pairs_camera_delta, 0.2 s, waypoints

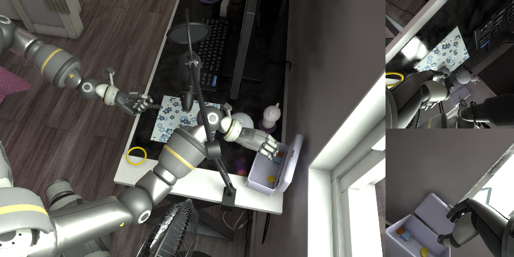R 217 62 918, 51 58 64, 79 -2 -61, 37, tips 13 14 105, 18 65 106, 4 64 105, -10 64 103, -23 65 92. L -132 -93 992, 91 -6 -42, -38 -56 -74, 0, tips 28 -66 79, 24 -92 102, 4 -34 54, -8 -32 49, -19 -31 46. Camera 957, 0 -51 -86

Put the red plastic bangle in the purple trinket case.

R: position x=-35 y=+18 z=+22 rotation rx=+2.0 ry=-6.7 rz=-1.0 grip=-8 thumb thumb_x=+1 thumb_y=+10 thumb_z=-3 index index_x=+0 index_y=-7 index_z=-2 middle middle_x=+0 middle_y=-3 middle_z=-1 ring ring_x=+0 ring_y=-2 ring_z=+0 little little_x=+0 little_y=-1 little_z=+0 | L: position x=+0 y=+0 z=+0 thumb thumb_x=+0 thumb_y=+0 thumb_z=+0 index index_x=+0 index_y=+1 index_z=+1 middle middle_x=+0 middle_y=+0 middle_z=+0 ring ring_x=+0 ring_y=+0 ring_z=+0 little little_x=+0 little_y=+0 little_z=+0
